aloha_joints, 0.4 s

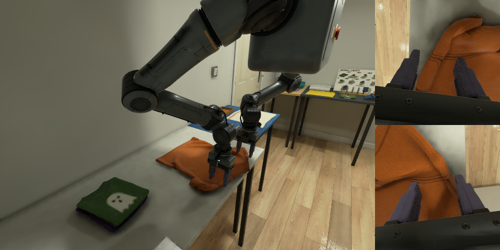R joints 5 41 -67 116 -55 -70 35, 161 -142 887, 6 -1 -100, -100 -2 -6, 55. L joints 55 22 -126 114 -56 -52 87, 161 118 887, 6 2 -100, 100 -2 6, 55. Torso joints 715. Base. Camera -129 660 1393, 59 -71 -40, -78 -63 -3
[0.968, 0.387, -2.197, 1.995, -0.985, -0.907, 1.522, 0.59, 0.085, 0.718, -1.164, 2.025, -0.968, -1.228, 0.604, 0.59, 0.715, 0.000, 0.000, 0.000]

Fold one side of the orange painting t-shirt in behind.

[0.980, 0.458, -2.131, 2.102, -1.085, -0.915, 1.706, 0.59, -0.061, 0.645, -0.883, 2.098, -1.380, -1.264, 0.938, 0.59, 0.715, 0.000, 0.000, 0.000]
